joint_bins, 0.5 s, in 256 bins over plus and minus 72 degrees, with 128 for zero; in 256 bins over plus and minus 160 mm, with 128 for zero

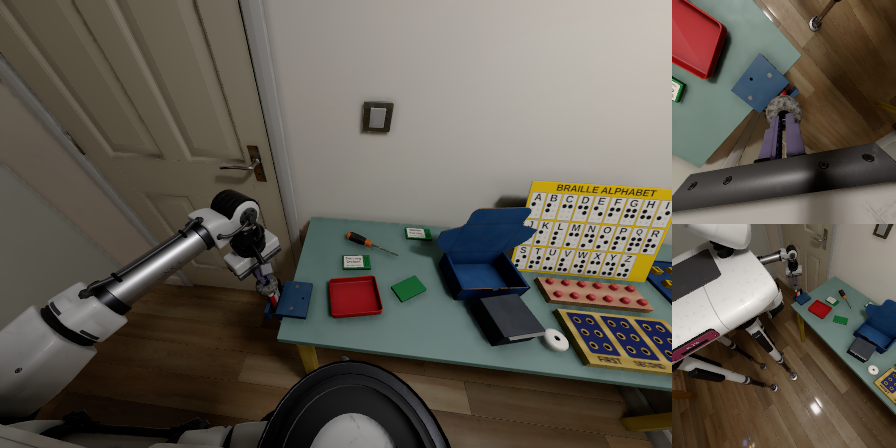R joints -105 95 85 128 -97 -90 -83, 526 247 160, 0 0 -100, -86 50 0, 7. Torso joints 639. Base. Camera 250 14 654, 70 12 -70, 17 -99 0

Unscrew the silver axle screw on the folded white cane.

128 135 131 128 125 134 26 0 129 128 128 128
